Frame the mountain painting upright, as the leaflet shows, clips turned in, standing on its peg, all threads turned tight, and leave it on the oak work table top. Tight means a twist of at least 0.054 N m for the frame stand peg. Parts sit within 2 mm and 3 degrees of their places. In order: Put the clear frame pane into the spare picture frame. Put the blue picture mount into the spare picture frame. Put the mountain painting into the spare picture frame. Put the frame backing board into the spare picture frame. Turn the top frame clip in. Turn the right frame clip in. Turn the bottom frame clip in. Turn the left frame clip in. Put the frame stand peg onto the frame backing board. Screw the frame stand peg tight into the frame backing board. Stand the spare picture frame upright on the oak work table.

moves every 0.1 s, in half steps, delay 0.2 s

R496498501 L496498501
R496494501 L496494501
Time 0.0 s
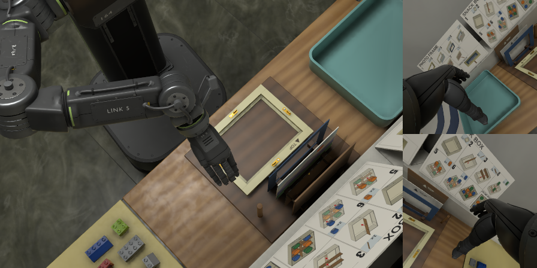C570 R480789341500600500561500421081t513490603i518589604m503590605r489590602l476588586e390737352 L550778436500600500439500579081t513510603i518411604m503410605r489410602l476412586e520750527

R496482501e502484500 L496480503e500480498
R498464500e502466500 L496462503e500464500
R498446500e502450500 L496444503e500446498
R496434501e502442502 L496434501e498434498
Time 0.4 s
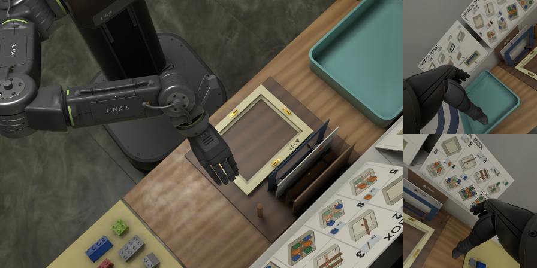C570 R480787341500600500561500421081t513490603i518589604m503590605r489590602l476588586e390736352 L550777436500600500439500579081t513510603i518411604m503410605r489410602l476412586e520749527

R496436501e500444500 L496436501e498436498
R496438501e502446500 L496440501e500438498
R498442500e502446500 L496444501e500442498
R498444500e502446500 L498444500e500442498
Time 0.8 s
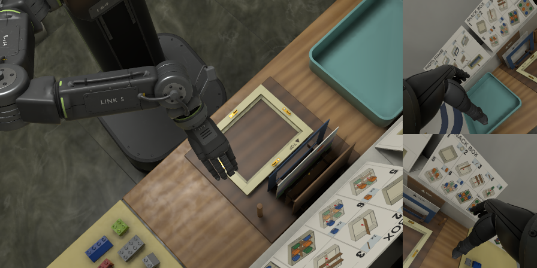C570 R480777341500600500561500421081t513490603i518589604m503590605r489590602l476588586e390727352 L550766436500600500439500579081t513510603i518411604m503410605r489410602l476412586e520739527

R498452500e502450500 L498452502e502450500
R496468501e502462498 L496466503e502464500
hold
L496494501
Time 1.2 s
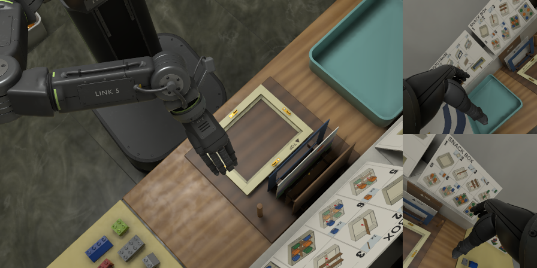C570 R480768341500600500561500421081t513490603i518589604m503590605r489590602l476588586e390718352 L550758436500600500439500579081t513510603i518411604m503410605r489410602l476412586e520730527

hold
hold
hold
hold
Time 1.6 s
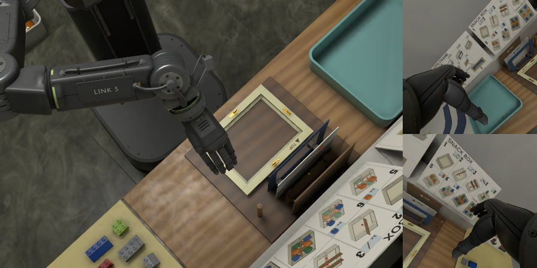C570 R480767341500600500561500421081t513490603i518589604m503590605r489590602l476588586e390715352 L550757436500600500439500579081t513510603i518411604m503410605r489410602l476412586e520728527

B503500506
B511499520
B518498534
B521499537
B516499528
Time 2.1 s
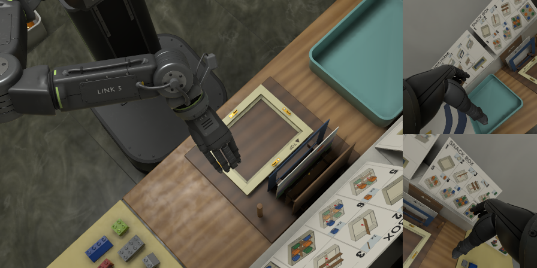C570 R484767342500600500563500422081t513490603i518589604m503590605r489590602l476588586e394715350 L551756439500600500437500578081t513510603i518411604m503410605r489410602l476412586e520728528

hold
hold
hold
hold
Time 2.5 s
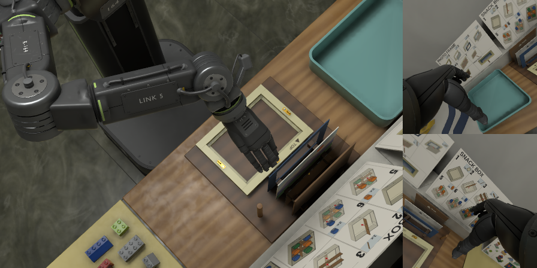C570 R500768341499600500569501427081t513490603i518589604m503590605r489590602l476588586e407715344 L559758444499600501431499572081t513510603i518411604m503410605r489410602l476412586e518728532

hold
hold
hold
hold
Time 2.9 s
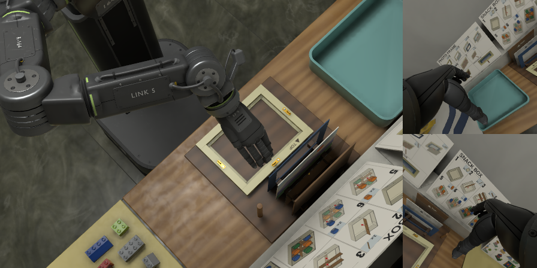C570 R497767343500600500569500427081t513490603i518589604m503590605r489590602l476588586e407715344 L556756445500600500431500573081t513510603i518411604m503410605r489410602l476412586e518728532

hold
hold
hold
hold
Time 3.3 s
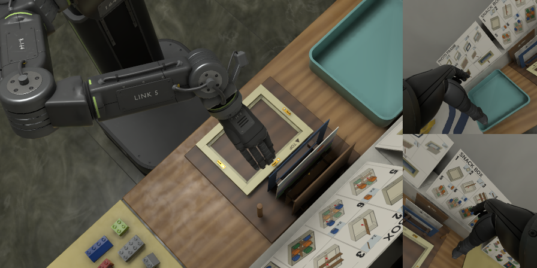C570 R498767342500600500569500427081t513490603i518589604m503590605r489590602l476588586e407715344 L557757445500600500431500573081t513510603i518411604m503410605r489410602l476412586e518728532

hold
L496502503498498502500
L497510505497494505500
L501524504493490509500e505526503
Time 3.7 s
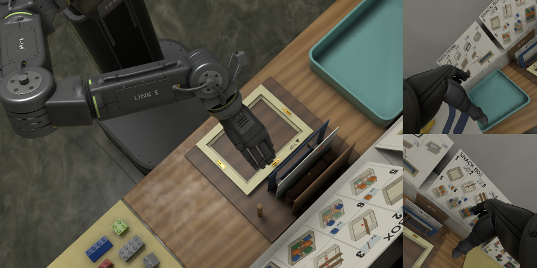C570 R498767342500600500569500427081t513490603i518589604m503590605r489590602l476588586e407715344 L557757444500600500431500573081t513510603i518411604m503410605r489410602l476412586e518728532

L502540502488486516500e506538503
L501554496485482520500e510554501
L496568482482480527500e518574496
L485580466482482531500e524590485
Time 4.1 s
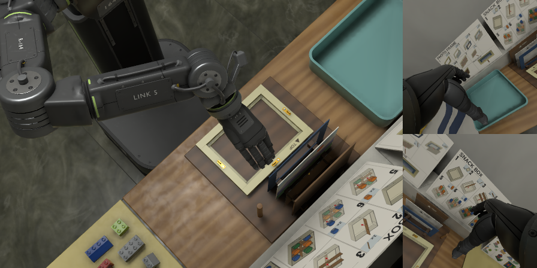C570 R498767342500600500569500427081t513490603i518589604m503590605r489590602l476588586e407715344 L557760445495600496428499569081t513510603i518411604m503410605r489410602l476412586e519732533

L469586440481484535500e532600467
L454588414483488535500e539600444
L433584384485494534500e545596419
L412574359488502532500e550580398
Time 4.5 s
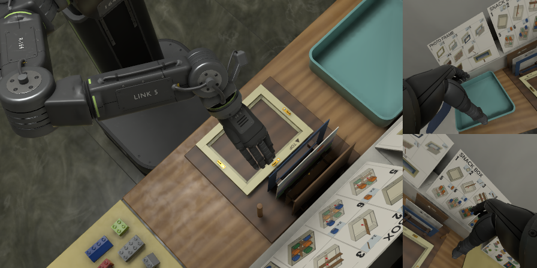C570 R498767342500600500569500427081t513490603i518589604m503590605r489590602l476588586e407715344 L556773440479596485421493561081t513510603i518411604m503410605r489410602l476412586e522745531

L391560342493508525500e553560375
L374546336498514516500e553532355
L361534342503518508500e547506344
L357524356508520497500e538478339
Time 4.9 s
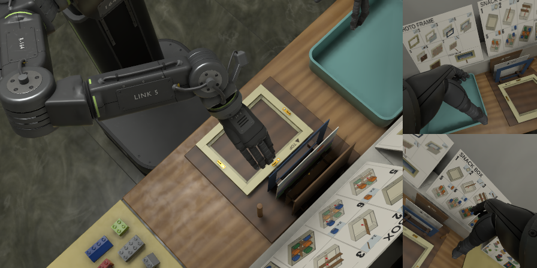C570 R498767342500600500569500427081t513490603i518589604m503590605r489590602l476588586e407715344 L543786418461589477423482561081t513510603i518411604m503410605r489410602l476412586e530760516

L360520376512518486500e528454341
L375518400513518476500e515434348
L396518422514514468500e502416358
Re500500500 L422516444513512462500e491404376
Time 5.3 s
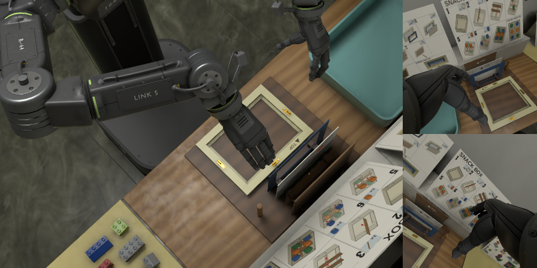C570 R498767342500600500569500427081t513490603i518589604m503590605r489590602l476588586e407715344 L520792393458589486430478568081t513510603i518411604m503410605r489410602l476412586e537758490

L446516463512508458500e481400392
L470514476510506458500e476406413
L490508485507504461500e472416431
L503504492505502467500e472432445
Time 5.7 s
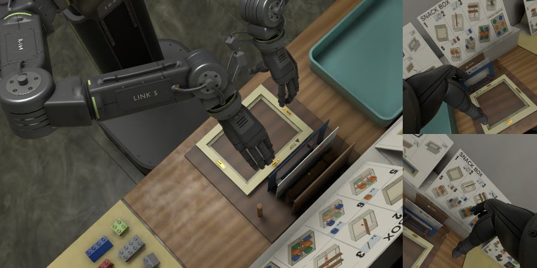C570 R497767342500600500569500427081t513490603i518589604m503590605r489590602l476588586e407715344 L506795382476597496432486572081t513510603i518411604m503410605r489410602l476412586e536744468

L508502497504500473500e476444461
L508500499501498482500e482464472
hold
L500498502
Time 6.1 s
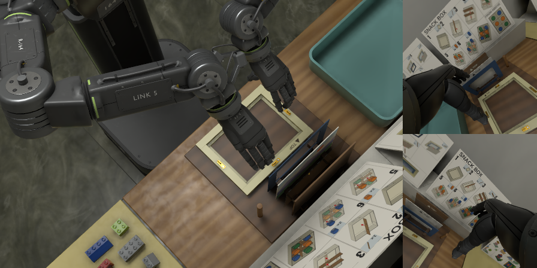C570 R497767342500600500569500427081t513490603i518589604m503590605r489590602l476588586e407715344 L506797380496600500431497573081t513510603i518411604m503410605r489410602l476412586e532731458

hold
hold
hold
hold
L496498503
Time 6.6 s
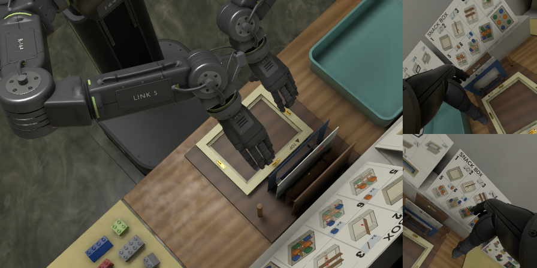C570 R497767342500600500569500427081t513490603i518589604m503590605r489590602l476588586e407715344 L507797380500600500431500572081t513510603i518411604m503410605r489410602l476412586e531728457

hold
hold
L498498502
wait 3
Lr500504501
Li501500500m501500500r500524499l501513505
Li502500500r501551481l504539502
Lm502500500r502551460l506554481
Lr502530456l504541462
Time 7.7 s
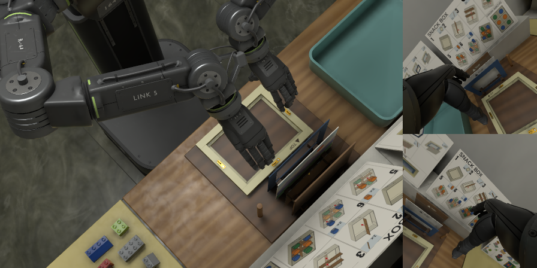C570 R497767342500600500569500427081t513490603i518589604m503590605r489590602l476588586e407715344 L506796380500600500431500572081t513510603i518411604m503410605r489417603l477414587e531728457

Lr502508470l503517463
hold
Ll500499494
R494502501500498500500 L503500495t500496501i500507501m500504500r500500499l500500498
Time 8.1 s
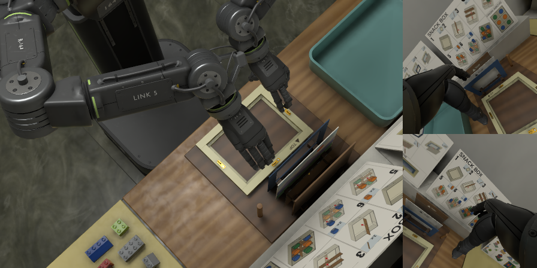C570 R497767342500600500569500427081t513490603i518589604m503590605r489590602l476588586e407715344 L506796380500600500431500572081t513510603i520411604m505410605r491466559l482468557e531728457

R484512498500490500500 L515506480t500490501i500513501m500510500
R471528496500480500500 L534516455t500489501i500514501m500512500
R454546492500470500500 L555526428t500487500i500512500m500512500
R442560488500460500500 L570532407t500488500i500511500m500512500e483530448
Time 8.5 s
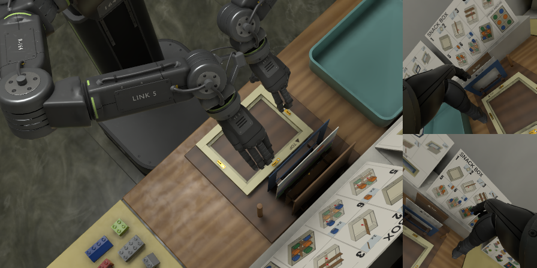C570 R497768342500600500570500428081t513490603i518589604m503590605r489590602l476588586e406715343 L507797379500600500431500572078t513507604i520418605m505414605r492466556l482467550e531729456

R436568487500456500500 L578536396t500488500i500511500m500512500e478536441
R434570487500452500500 L578542396t500487500i500511500m500512500e470540431
R432570487502452500500 L576550405t500488500i500512500m500512500
R432570487502452500500 L568556420t500490500i500513500m500512500
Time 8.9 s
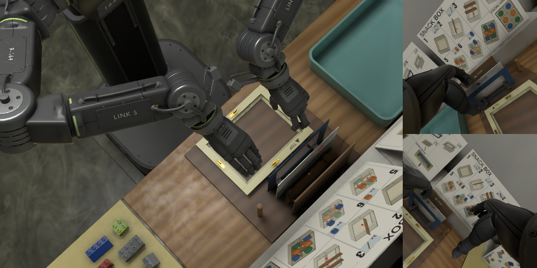C570 R489777340500600500583500444081t513490603i518589604m503590605r489590602l476588586e395721339 L518802365499600501431499572048t513492605i520433606m505430605r492466556l482467550e529733449

R432570487500452500500 L552554440t500490500i500507500m500512500
R432572487500452500500 L537546459t500490500i500507500m500505500
R432570487500452500500 L523534475t500496500m500506500
R434570489500454500500 L514522488t500496500
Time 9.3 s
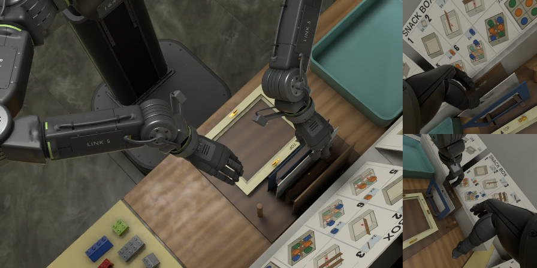C570 R477789337500600500595500469081t513490603i518589604m503590605r489590602l476588586e382730336 L530811350499600501431499572021t513479605i520447606m505444606r492466556l482467550e524742439

R434568489500454500500 Lt500495499i500504499m500504499
R440564490500458500500 Lt500499500i500500499m500501500
R452550491500464500500 Lt500499500
R465536495500474500500 Li500498500
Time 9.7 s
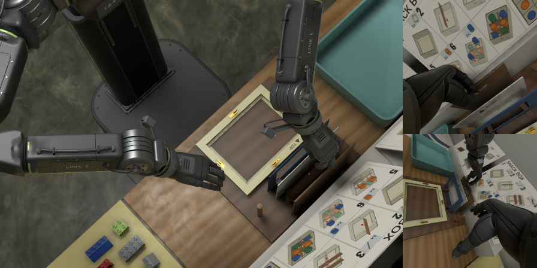C570 R466801335500600500600500496081t513490603i518589604m503590605r489590602l476588586e371738336 L533815347500600500431500572009t513472605i520451606m505450605r492466556l482467550e522746436

R477522497500484500500
R488512500500490500500
R494506501
hold
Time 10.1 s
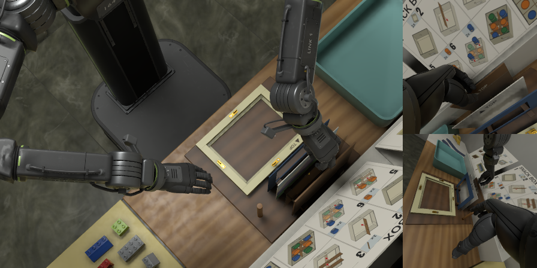C570 R459808333500600500599500513081t513490603i518589604m503590605r489590602l476588586e366742336 L533816346500600500431500572009t513471605i520450605m505450606r492466556l482467550e522747436

hold
hold
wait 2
R501496506e508490499
R501496508e508490499
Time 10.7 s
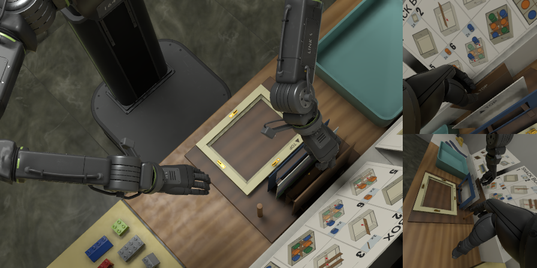C570 R459809333500600500599500516081t513490603i518589604m503590605r489590602l476588586e365743336 L533816346500600500431500572009t513471605i520450605m505450606r492466556l482467550e522747436

Re506492499 L501498504
hold
hold
hold
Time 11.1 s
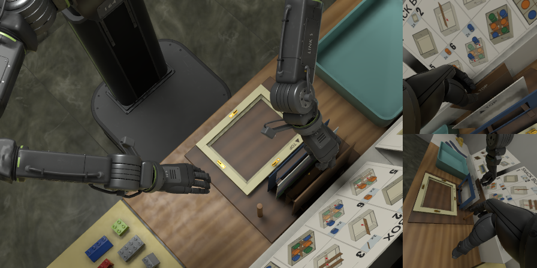C570 R459809334500600500599500516081t513490603i518589604m503590605r489590602l476588586e366742336 L533816347500600500431500572009t513471605i520450605m505450606r492466556l482467550e522747436

L501516504
L501530504500502500500
L501540504e490520487
Re504502499 L503538504e490522489
L501530504500500500500e490516489
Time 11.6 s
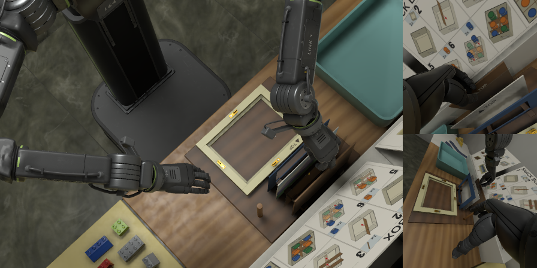C570 R459809334500600500599500516081t513490603i518589604m503590605r489590602l476588586e366742336 L533818347500600500431500572009t513471605i520450605m505450606r492466556l482467550e522748436

L501522504e493514495
Le496508499
hold
hold
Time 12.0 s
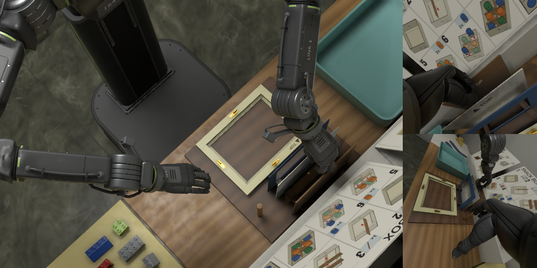C570 R459809334500600500599500516081t513490603i518589604m503590605r489590602l476588586e366741336 L533823347500600500431500573009t513471605i520450605m505450606r492466556l482467550e521751435

hold
Lt500495500i500504500m500506500
hold
Lt500495500i500504500m500506500
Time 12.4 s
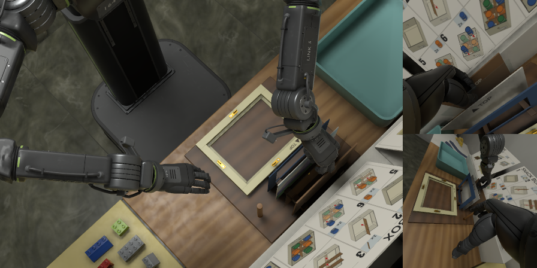C570 R459809334500600500599500516081t513490603i518589604m503590605r489590602l476588586e366742336 L533824347500600500431500573009t513471605i520450605m505450606r492466556l482467550e520751435

Lt500495500i500505500m500504499
Lt500500499m500501499
Lt500495498i500501499m500503498
Lt501491496i499501498m499505497r500500498l501500498
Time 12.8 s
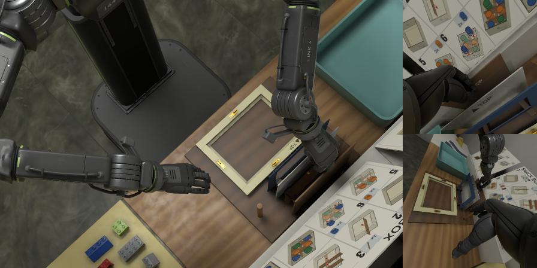C570 R459809334500600500599500516081t513490603i518589604m503590605r489590602l476588586e366742336 L533824347500600500431500573000t513467605i520455606m506455606r492466556l482467550e520751435

Lt501490497m499504498
Li499502499r500500497
L499498504t501492498l501500498
L499496504m500505498r500500498
L499484504r500500498l500500498
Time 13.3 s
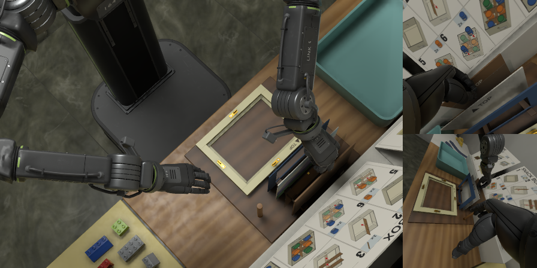C570 R459809334500600500599500516081t513490603i518589604m503590605r489590602l476588586e366742336 L533824347500600500431500573000t513466604i520455605m505455605r492466553l483467548e520751435

L499468504
L499452504r500500498l500500498
L499442504
L499420504
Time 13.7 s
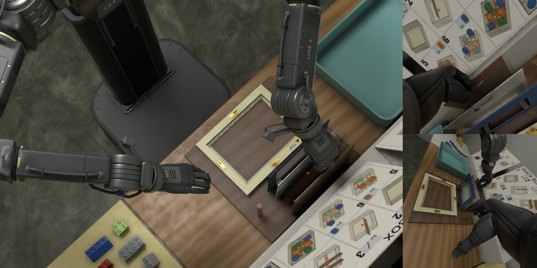C570 R459809333500600500599500516081t513490603i518589604m503590605r489590602l476588586e366742336 L533821347500600500431500573000t513466605i520455605m506455606r492467551l482467546e521750435

L500398502e505446509
L500380502t500493497r500499499l500499499e504436512
L500368502e499430510
L499364504
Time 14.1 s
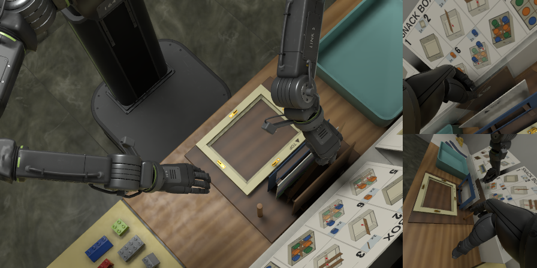C570 R459809334500600500599500516081t513490603i518589604m503590605r489590602l476588586e366742336 L533808347500600500431500572000t513466605i520454605m505456605r492467550l482467545e523744437

L495368509
L477396523r499499499l500499499
L457430542
L436462561
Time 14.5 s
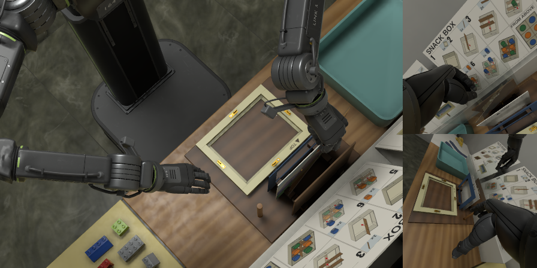C570 R459809334500600500599500516081t513490603i518589604m503590605r489590602l476588586e366742336 L533786347500600500431500572000t513466604i520454605m505456605r492466549l482466544e523732440

L423484573e516466544
L416504578502504500500e514472540
L418522576502508500500
L423554569502516502500
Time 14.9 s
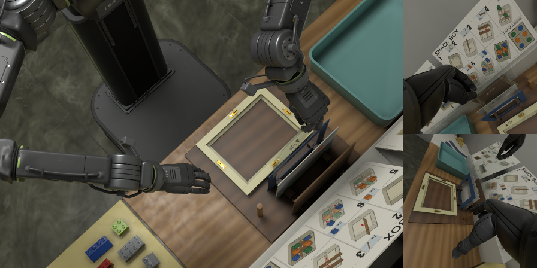C570 R459809334500600500599500516081t513490603i518589604m503590605r489590602l476588586e366742336 L522780356500600499431501573000t513466604i520454605m505456605r491465548l482465544e525725446

L428582561502524502500
R500498502 L431602556500530502500e520542515
L433608552500534502500e517550508
L434610552500534502500e515554504
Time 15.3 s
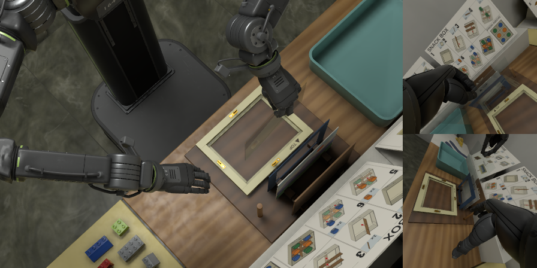C570 R459809334500600500599500516081t513490603i518589604m503590605r489590602l476588586e366742336 L510789367501600500439501579000t513466604i520454605m505456605r491465548l482465544e528725452

L436606549500534502500e512556500
L444590544500528502500
L455570537500522502500
L469548525500516502500
